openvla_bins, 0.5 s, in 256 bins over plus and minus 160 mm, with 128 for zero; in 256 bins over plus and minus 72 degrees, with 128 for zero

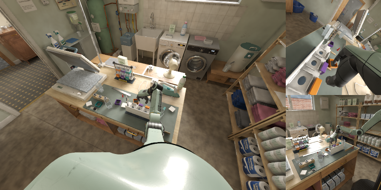R -3 61 993, 0 63 78, -91 -33 27, 36, tips 20 18 149, 20 94 150, 8 53 89, -14 48 80. Base. Camera 944, 0 -63 -78

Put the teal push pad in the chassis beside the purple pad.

186 123 107 118 154 173 99 128 126 128 128 130 128 128 128 128 128 128 128 128 128 128
